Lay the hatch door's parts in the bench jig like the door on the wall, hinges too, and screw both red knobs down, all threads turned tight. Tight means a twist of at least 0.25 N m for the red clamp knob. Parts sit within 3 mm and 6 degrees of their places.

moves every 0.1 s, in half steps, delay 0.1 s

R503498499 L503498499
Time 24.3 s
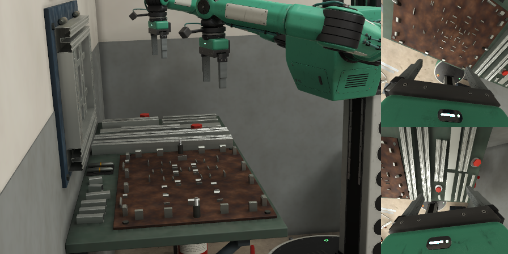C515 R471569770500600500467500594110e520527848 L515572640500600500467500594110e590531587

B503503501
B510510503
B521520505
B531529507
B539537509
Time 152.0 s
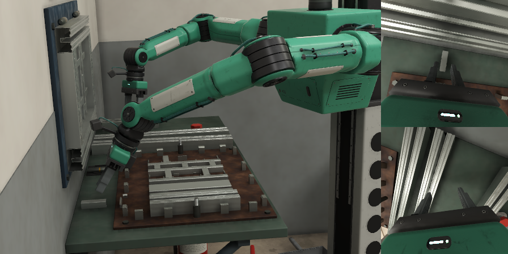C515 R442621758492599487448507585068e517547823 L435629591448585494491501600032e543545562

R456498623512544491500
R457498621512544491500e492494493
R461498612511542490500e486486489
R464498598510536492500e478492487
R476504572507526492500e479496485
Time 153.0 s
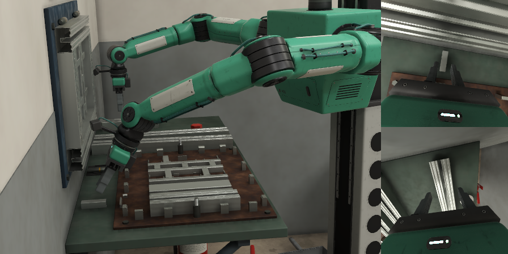C515 R428623795500600500491500600068e515546822 L435629591448585494491501600032e543545562

hold
hold
hold
R504496498
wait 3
R510518499 L490518497
R517540499 L479538497501500503500
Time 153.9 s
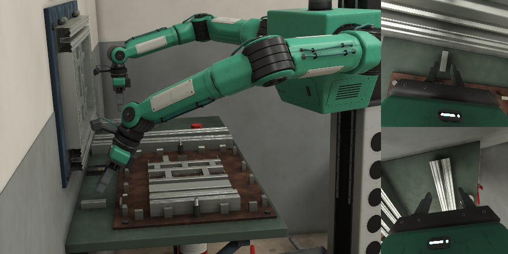C515 R429624794500600500491500600068e515547822 L434630591448585494491501600032e543546562

R516556500498500499500 L474546496
R512556500 L479536497
R510548499500500500500 L489520498
R507536500
R504518500
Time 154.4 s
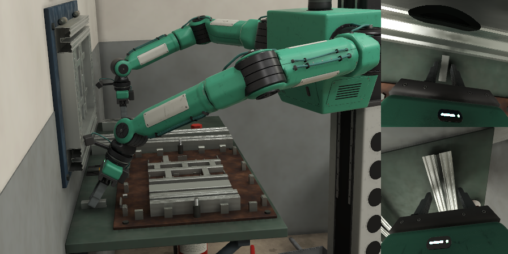C515 R431637794501600500491500600068e514549822 L430639591447585495491501600032e540553566

R503504499
hold
L501498498500498500478
hold
hold
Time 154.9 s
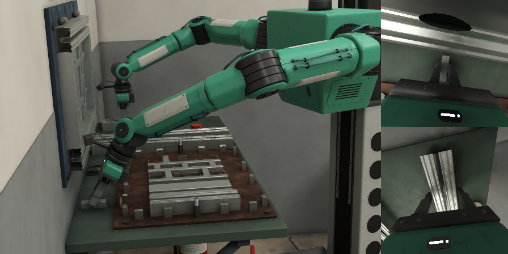C515 R431639795501600500491500600068e514549821 L430638590447585494490501600018e540553567

L504498500
R503496499500500500478
hold
hold
hold
hold
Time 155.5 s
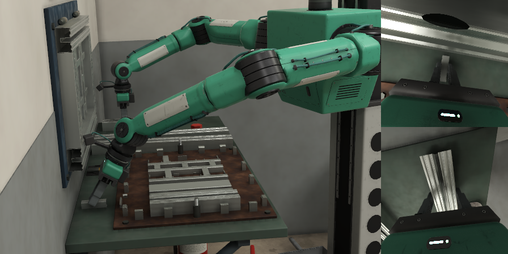C515 R431639795501600500491500600056e514549821 L430638591447585494490501600018e540553567

hold
L512484500
L521470503e506474490
Re493504496 L530448516500492500500e508452491
L538438537500480500500
L560448564501462498500
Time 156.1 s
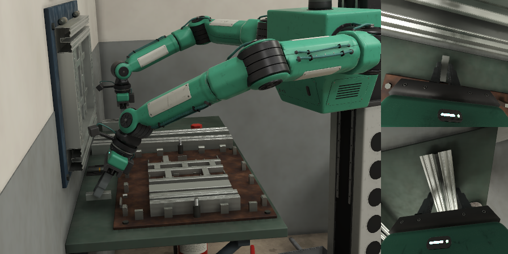C515 R431639794501600500491500600056e514550821 L435630594447584491484501599018e541544564

L579470585501450498500
L593490598500444500500
L594496599500442500500
L593498601500440500500
L595500602500440500500e457498579
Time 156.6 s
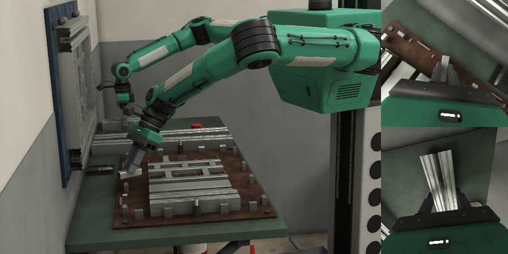C515 R431639795501600500491500600056e514550821 L454626616456584470444500583018e537536572

L597500603500442500500e457502586
L598500601501442498500
L597500603501440498500
L597500603499440497500
L599500604498442499500
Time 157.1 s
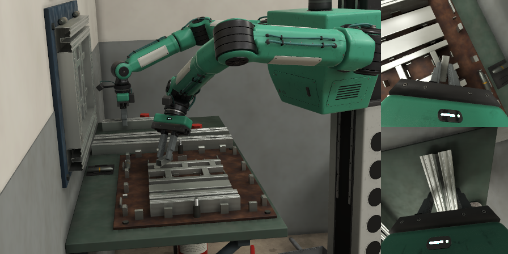C515 R431639795501600500491500600056e514550821 L480626645480584450408500538018e526539596

L599500604500442500500
L592502595500446500500
L580506584500452500500
L559516561500466500500
L537522536502478501500
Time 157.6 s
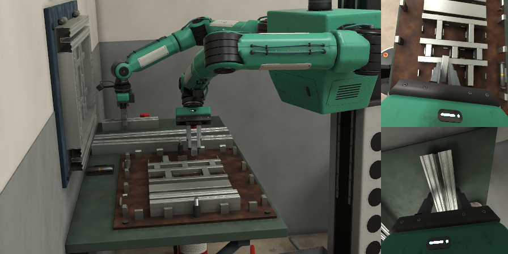C515 R431639795501600500491500600056e514550821 L500627667501584446400500498018e522546612

L518516516
hold
L501500498500500500500
L501498498
hold
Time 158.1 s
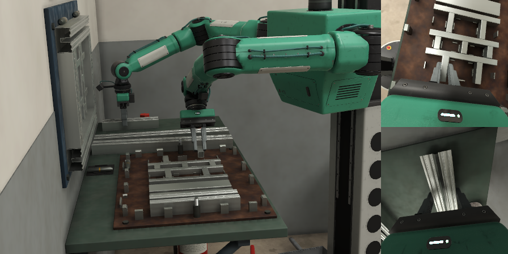C515 R431639795501600500491500600056e514550821 L503630671505584446400500491018e521550616

L503502499
L501508498
L501510498
L501510498
L503510499500500500500
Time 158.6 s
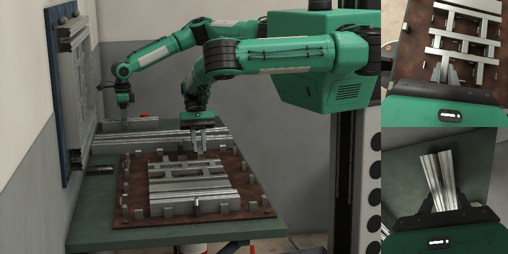C515 R431639795501600500491500600056e514550822 L503632671505584446400500491018e521551616

L504510498
L503508495
L503508495
L504510498
L503510499
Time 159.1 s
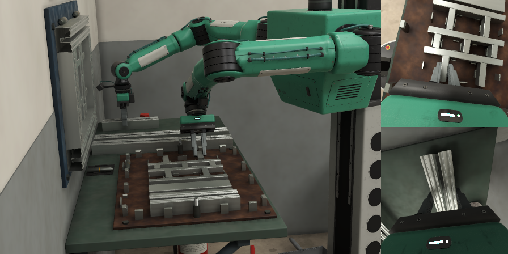C515 R431639795501600500491500600056e514550822 L503635670505584446400500491018e521552616

L503510499
hold
hold
R503478499 L501500498500500500510
R504454498 L501500498500500500507
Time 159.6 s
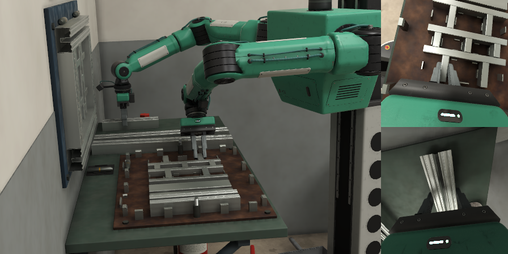C515 R431639795501600500491500600056e514550821 L503637670505584446400500491018e521553617

R503426495
R508410484 L502498501
R524418452 L500480512
R542438415 L496458519500502500500
R553466392e496490495 L477446500500518500500
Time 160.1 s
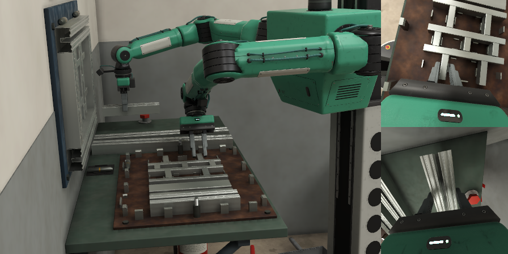C515 R435621786500600500491500600056e519549825 L502633672505584446400501491025e521552618

R559486379e486490492 L451446473500534500500
R561496376e477490484 L426442448499548502500
R561498376e468490479 L414438441497558501500
R561496376e461488472 L407444437497564501500
R561496376e453484465 L405458436498564503503
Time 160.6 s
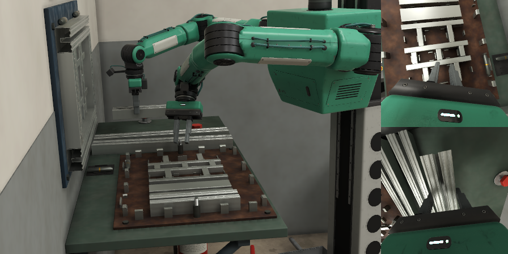C515 R449619758500600500491500600056e515547822 L486620662485584447404501529025e522540611

R561498376 L404476435498564503500
R561498376 L404488435498566503500
R561498376 L404496435499566502500
R561496376e431480428 L406498434499566502500
R561496376e428478414 L408496435498566503500
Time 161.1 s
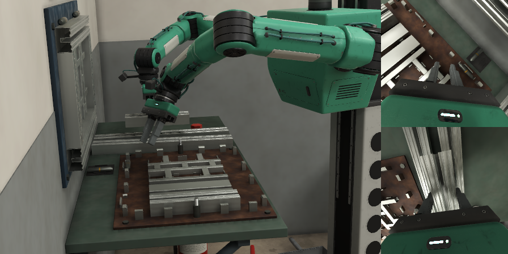C515 R464619727500600500491500600056e502543811 L461616645457583464436500577028e527532594

R561496376e429478408 L412498437498564503500
R560498377 L419500444500558504500
R559502379 L428500452501552503500
R552520394 L448506466501540503500
R544538415e455512405 L467510478499526502500
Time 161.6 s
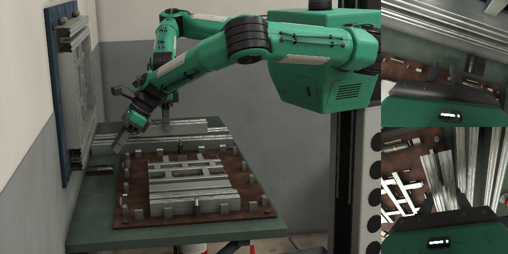C515 R479620696501600500491500600056e485539788 L439616630443581489482501598028e533534579

R528544447e471516436 L485508491499512502500
R517538473e483518462 L497502498500504500500
R507522492e493514484
R504506498
hold
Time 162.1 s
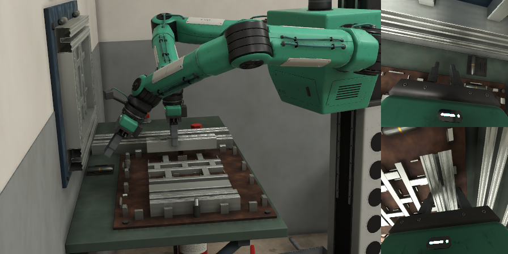C515 R484629686501600500491500600056e478542773 L436617629442581494491501600028e534537577

hold
hold
R503500499
R503506499
R503508499
R503508499
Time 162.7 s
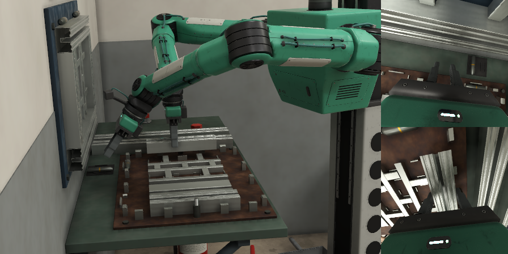C515 R484630686501600500491500600056e478543773 L436617629442581494491501600028e534537577

R503508499501500498500
R504508500
R503508499
R503508499
R503508499
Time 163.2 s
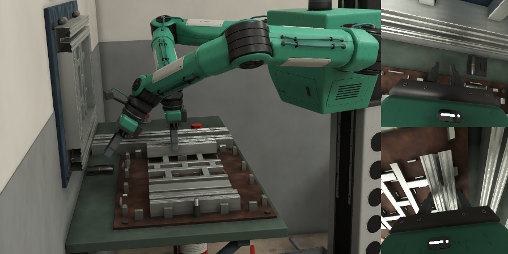C515 R484634686501600500491500600056e478545772 L436617629442581494491501600028e534537577

R503508499
R503508499
R503508499
R503506499
R503502499
